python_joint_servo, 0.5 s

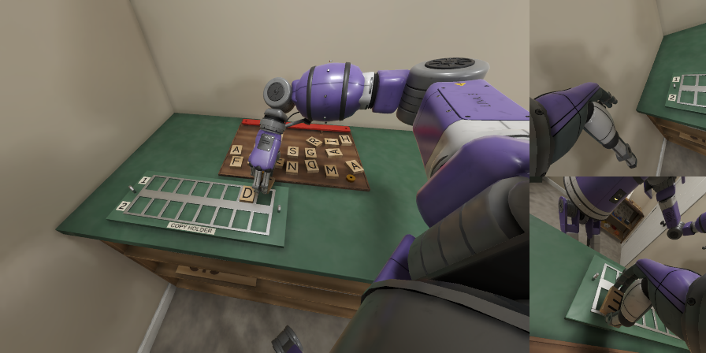R joints 117 70 -101 100 127 -78 -98, 402 -267 73, 3 5 -100, -48 88 3, 49, tips 15 14 124, 23 78 125, 6 77 125, -10 43 55. L joints 83 39 -16 114 47 -115 30, 525 251 247, 0 0 -100, -100 0 0, 96, tips 15 12 123, 21 -106 124, 4 -106 125, -13 -107 122. Torso joints 417. Base. Head -40 47. Camera 152 -51 448, 52 -44 -73, -64 -76 0
right.servo_j([2.034, 1.224, -1.761, 1.744, 2.224, -1.366, -1.709])
right.gripper.move(0.049)
right.move_thumb(0.015, 0.014, 0.124)
right.move_index(0.023, 0.078, 0.125)
right.move_middle(0.006, 0.077, 0.125)
right.move_ring(-0.010, 0.043, 0.055)
left.servo_j([1.446, 0.677, -0.285, 1.982, 0.817, -2.010, 0.521])
left.gripper.move(0.096)
left.move_thumb(0.015, 0.012, 0.123)
left.move_index(0.021, -0.106, 0.124)
left.move_middle(0.004, -0.106, 0.125)
left.move_ring(-0.013, -0.107, 0.122)
torso.move(0.417)
base.move(0.000, 0.000, 0.000)
head.move(-0.701, 0.822)

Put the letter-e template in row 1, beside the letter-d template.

right.servo_j([1.991, 1.145, -1.764, 1.743, 2.201, -1.415, -1.827])
right.gripper.move(0.034)
right.move_thumb(0.016, 0.035, 0.121)
right.move_index(0.022, 0.068, 0.124)
right.move_middle(0.006, 0.066, 0.123)
right.move_ring(-0.010, 0.042, 0.056)
left.servo_j([1.445, 0.678, -0.284, 1.981, 0.817, -2.009, 0.521])
